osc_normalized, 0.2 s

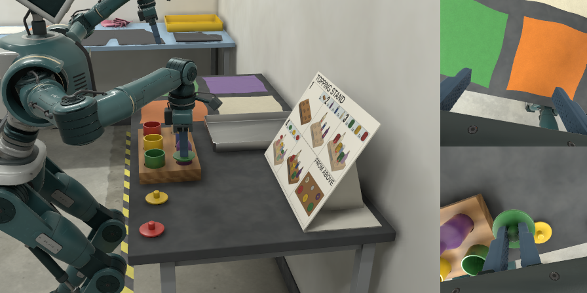R 400 -309 923, 1 1 -100, -10 -100 -1, 15. L 374 462 1055, 24 0 -97, 0 -100 0, 110. Base. Camera 304 -1444 1448, 15 90 -41, 99 -16 1

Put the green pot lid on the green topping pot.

[-0.242, 0.112, 0.008, 0.001, 0.006, 0.010, 0.99, 0.000, 0.000, 0.000, 0.000, 0.000, 0.000, -1.00, 0.000, 0.000, 0.000]
